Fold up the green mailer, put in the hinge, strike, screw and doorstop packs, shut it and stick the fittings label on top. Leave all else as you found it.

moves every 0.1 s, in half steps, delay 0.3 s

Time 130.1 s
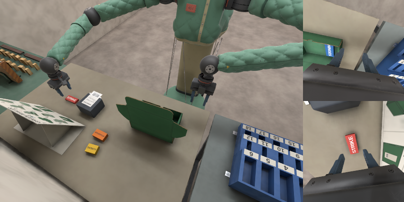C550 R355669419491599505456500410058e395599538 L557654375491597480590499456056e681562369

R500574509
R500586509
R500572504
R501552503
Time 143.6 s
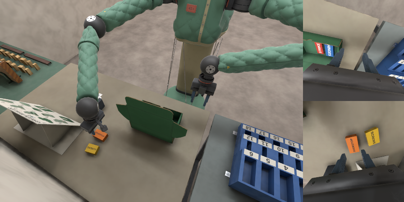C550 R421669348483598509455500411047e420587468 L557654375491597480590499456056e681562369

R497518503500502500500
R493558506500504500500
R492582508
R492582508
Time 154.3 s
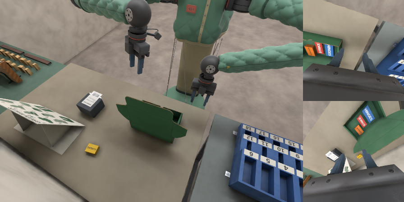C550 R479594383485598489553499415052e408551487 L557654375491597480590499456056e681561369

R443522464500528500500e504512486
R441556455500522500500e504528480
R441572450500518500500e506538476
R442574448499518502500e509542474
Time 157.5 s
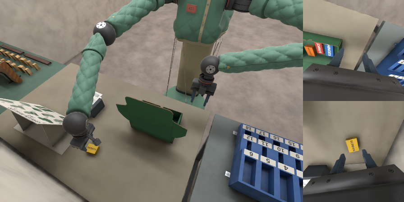C550 R414670328483598505472500404052e437589450 L557654375491597480590499456056e681561369

R494554508
R497562507
R498552506500500500500
R498534506
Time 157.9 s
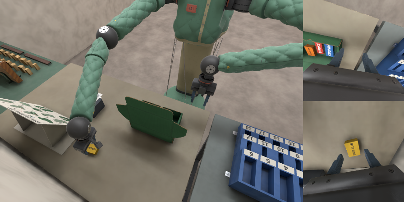C550 R413680329483598505472500404065e438593450 L557654375491597480590499456056e681561369

R499512506
R500500504
hold
hold
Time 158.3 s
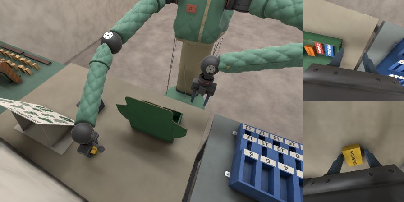C550 R412690329483598505472501404065e443600448 L557654375491597480590500456056e681561369

R502496505
hold
R500496504500500500476
hold
hold
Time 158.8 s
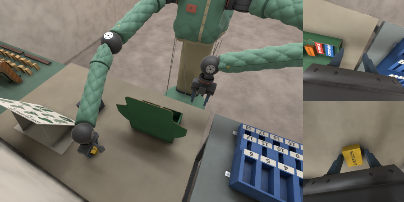C550 R413691329483598505472500404065e443600448 L557654375491597480590499456056e681561369

hold
R502482505
R503458503500500500495
R504430502
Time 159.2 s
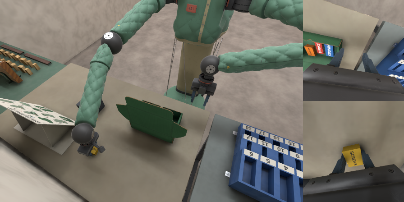C550 R413691329483598505472500404045e443600448 L557654375491597480590499456056e681561369

R506408502
R503420503
R501456503
R500492504
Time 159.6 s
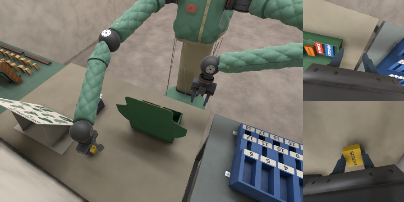C550 R413683329483598505472500404044e440596449 L557654375491597480590499456056e681561369

R501498503
hold
R505472509498496499500
R518430519498490499500
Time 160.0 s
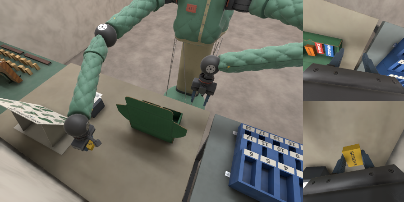C550 R414673329483598505472501404044e437591450 L557654375491597480590499456056e681561369

R526398525500486500500
R530392526500484500500
R532392523500484500500
R530394522501484498500
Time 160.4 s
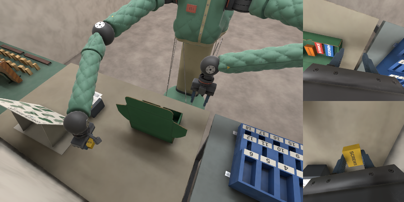C550 R415667330483598504475500403044e433587454 L557654375491598480590500456056e681561369

R530394522501484498500
R529396524501484498500
R531394524500484500500
R531392524500484500500
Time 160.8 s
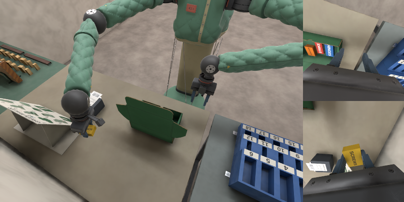C550 R422644335482598502487500401044e424575461 L557654375491597480590499456056e681561369

R531390524500484500500
R531392524501484498500
R534400528503482499500
R543404532502478501500
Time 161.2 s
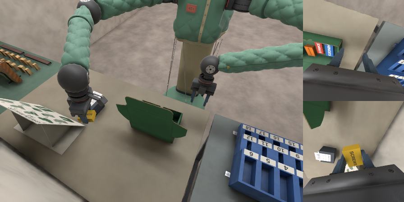C550 R428622339482598500499499400044e420565466 L557654375491597480590499456056e681561369

R553424538500472500500e497466512
R562450547501468498500
R568470554501464498500
R569486552500464500500
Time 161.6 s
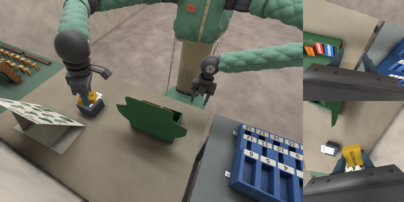C550 R436600345482598498514500401044e417555470 L557654375491597480590499456056e681561369

R567496551500464500500
R569502552501464498500
R569514552501464498500
R570532550501464498500
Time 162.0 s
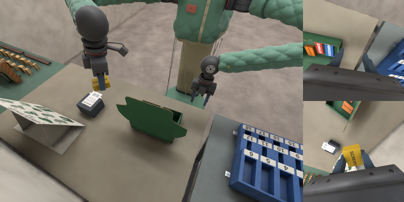C550 R451593355483598493538500408044e413551477 L557654375491597480590499456056e681561369

R564556548501466498500
R554576541500472500500
R544592534500476500500
R539596530501480498500
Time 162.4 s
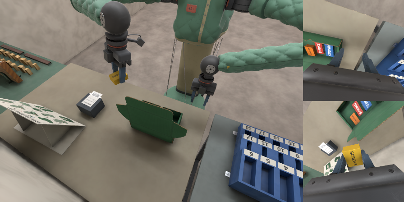C550 R466597365486598489562500421044e410553481 L557654375491597480590499456056e681561369

R536596529501482498500e500550496
R536596529500482500500e501544494
R537596529500482500500
R537596529500482500500
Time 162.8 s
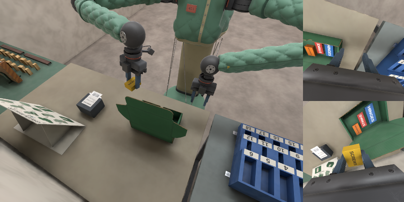C550 R476616373489599487576500435044e408563483 L557654375491597480590499456056e681561369

R536594527498480499500
R534598528500480500500
R531600524500484500500
R523598517500488500500
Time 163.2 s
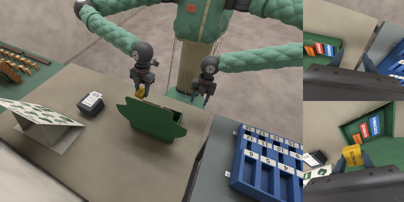C550 R484637378490599486584500445044e408572483 L557654375491597480590499456056e681561369

R514578513500492500500
R506536507
hold
hold
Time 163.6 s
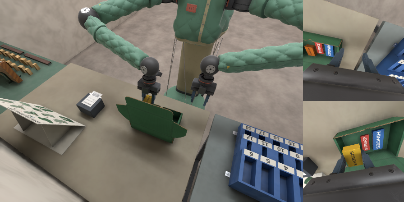C550 R490660383492599485590501456044e410583482 L557654375491597480590499456056e681561369

R500496504
hold
R499498502
hold
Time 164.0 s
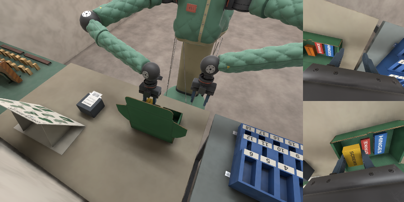C550 R491665384492599485591501458044e410586482 L557654375491597480590499456056e681561369

hold
R495536502
R491576500
R494588499e512544492
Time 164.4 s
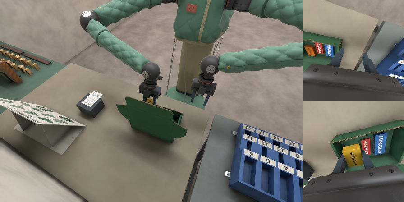C550 R491665383492599485591501458044e410586482 L557654375491597480590499456056e681561369

R496576498498500499500
R498558499
R498544499
R499528502
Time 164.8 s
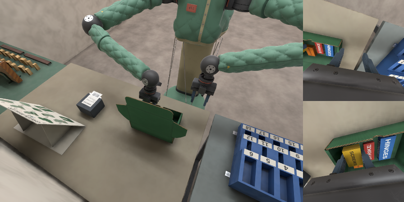C550 R490680383492599485591500458044e412594481 L557654375491597480590499456056e681561369

R499516502
R499506502
hold
hold
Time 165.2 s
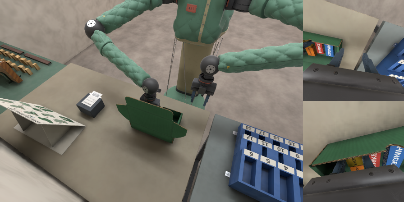C550 R490689382493599484591500458044e413598481 L557654375491597480590499456056e681561369

R498498504500500500510
R498498504500500500508
hold
hold
R501490503 L498494499502498501500
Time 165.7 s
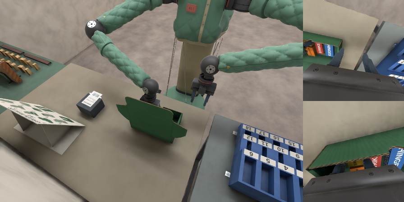C550 R490690382492598484591500458044e413598481 L557654375491597480590499456056e681561369

R502452505 L491484474509490504500
R503412508 L486474448519480506500
R503392508500502500500 L482470436525476509500
R506398507500504500500 L481470437525476509500
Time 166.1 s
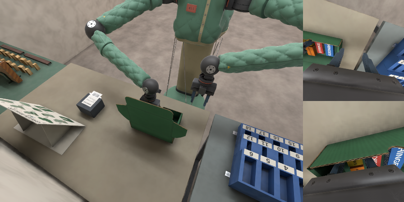C550 R490686383493599485591500458052e413596481 L556653372490598482591502459056e681561369

R505438504500504500500 L487480464513486506500
R501476503 L494490489504494502500
R498496504
hold
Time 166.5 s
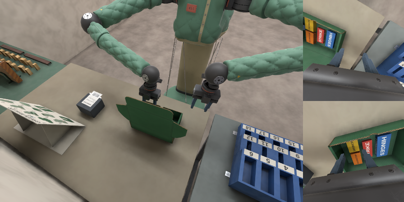C550 R491668384492598484590500456052e410589482 L553648360487599496596512474056e683561370

hold
hold
L500498504
L499496506
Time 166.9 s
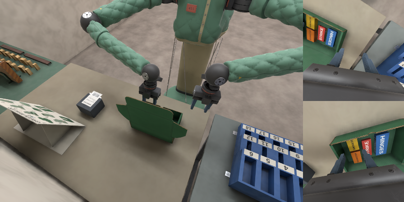C550 R491667384492598485590500455052e410587482 L553648360487599496596512475056e683561370

hold
hold
hold
R507454505501510498492 L491486474511490505474e489502495
R512410507502522496500 L483472444521478507500e485504494
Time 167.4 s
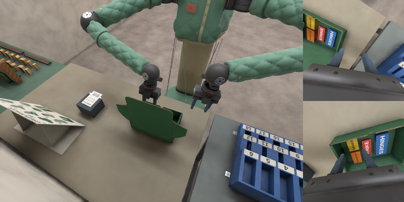C550 R491667384492598485590500455052e410587482 L553648360487599496596512475056e683561370

R518394508502530496500 L480466430525474509500e482508492
R520408509502532496500 L480468435525474509500e474512491
R521410507502534496500e510468478 L479466432525474509500
R518414508502536496500 L479466434525474509500
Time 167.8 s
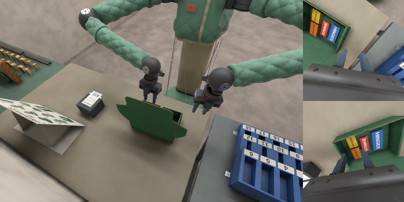C550 R492655384492599486584499446044e410583482 L550644353483599504598517487031e682561369

R519410506502534496500 L479466438525474509500
R522416510502534494500 L480472441525474509500
R521416507502534494500 L483480449524474510500
R518420504502536496500 L484490461524474510500
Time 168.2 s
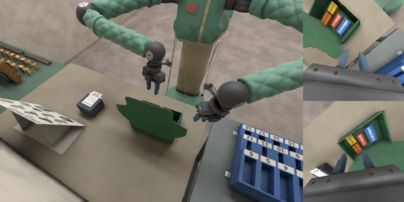C550 R497637385491599489567498426044e411575479 L546638338475595519597524510030e679562368

R513430495502534496500 L487496470523474508500
R508440486502534496500 L487502475523474508500
R501456477502534496500 L487506479525474509500e478532495
R497466468502534496500 L489510484525476509500e480534496
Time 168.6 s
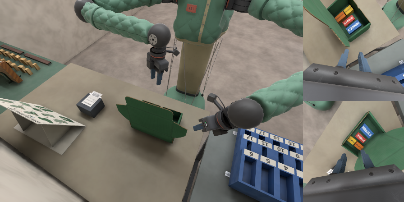C550 R501619386492599493546497411044e413568476 L543635327463588531591526533030e676567367

R492478457502534496500 L488512488525476509500e480534496
R488488451502536496500 L489516491525474509500
R485490445502536496500 L489512491522474510500
R484494441500534496500e529500463 L492516492523474508500
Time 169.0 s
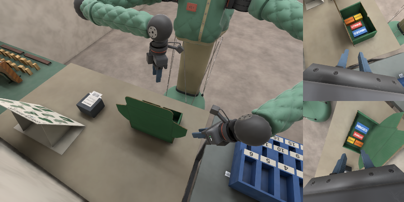C550 R502611379494600496521498402044e416563472 L540637322452579538581523554030e675572367

R484498441500534496500 L492518494525474509500
R484496443502534496500 L492518494525474509500
R483498440502534496500 L492518494525474509500
R482498442500534496500 L492520494525474509500e487536501
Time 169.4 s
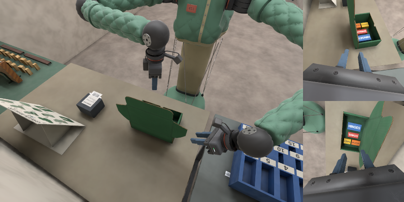C550 R498610365497600499491499400044e421562464 L538642319438567541565515574030e676581368

R483498440500536496500 L491520492525474509500e488542503
R483496444502532496500 L491516492522476510500e491552507
R492498468501518498500 L494510498513484506500e488544503
L499502502506494502500e485524500
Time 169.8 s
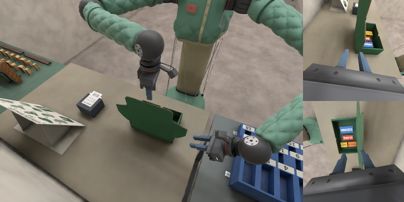C550 R494610351500600501465501406044e427563458 L536647317426555540549503587030e678587369

R498496504497502501500 L498494504
hold
hold
R501498503
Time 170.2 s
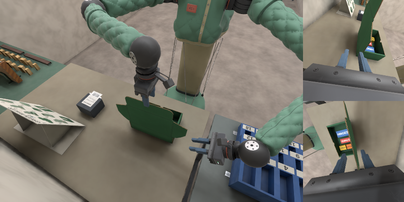C550 R493610346501600502457502410044e429563456 L536649316422550538543498590030e679592370

hold
hold
hold
hold
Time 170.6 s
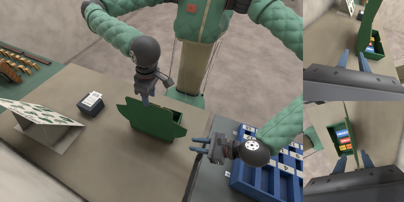C550 R493610346501600501457502410044e429563456 L536648316422550538543498590030e679592370

L498494506
R499496506 L498494506
hold
R498496504
R499496502
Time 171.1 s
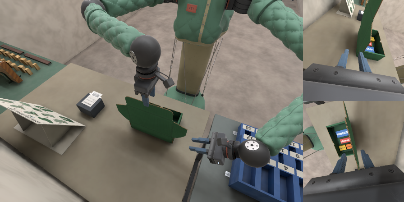C550 R493610346501600501457502410044e429563456 L536648316422550538543498590030e679592370

hold
R500510504 L489500506
R500536504 L475506513
R498556504 L462512516
R499560502 L460514517
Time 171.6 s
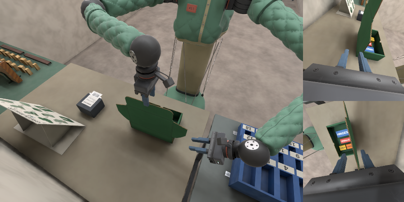C550 R493610346501600501457502410044e429563456 L536648316422550538543498590030e679591370

R499558502 L460514517
R501558503 L462512518
R501544503500498500500 L472508514500498500500e460512491
R500520504 L485502509
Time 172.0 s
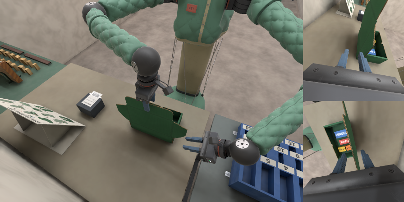C550 R493620346501600501457502410044e429568456 L529651319422550538543498590030e674594369

hold
hold
hold
hold
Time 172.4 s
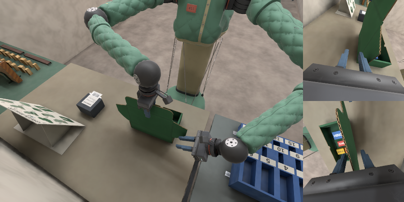C550 R494630346501600502458502409044e429573455 L523654321422550537542498591030e670595368

hold
R499498502 L500498500
hold
hold
